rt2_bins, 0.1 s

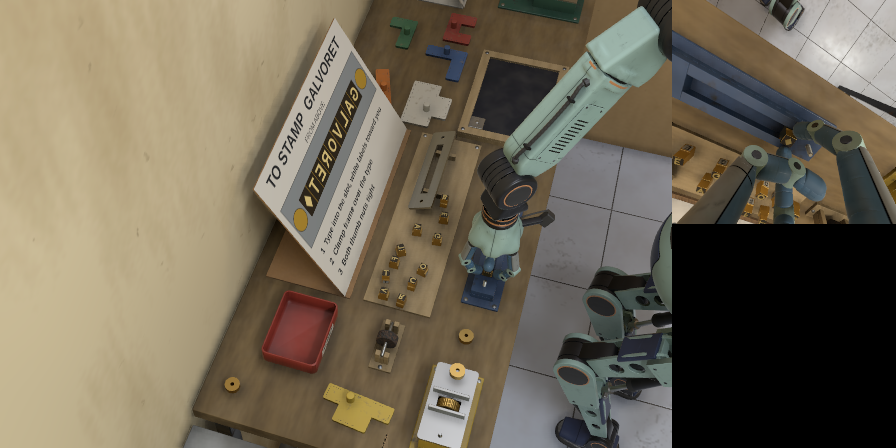R 298 280 44, -1 0 -100, -20 98 0, 29, tips 0 28 102, 17 10 146, -17 10 147. Base. Camera 90 1174 1422, 29 -50 -81, -88 -48 -2

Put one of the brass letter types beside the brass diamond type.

0 130 129 136 128 128 126 204 128 128 128 128 128 128 128 128 128 128 128 128
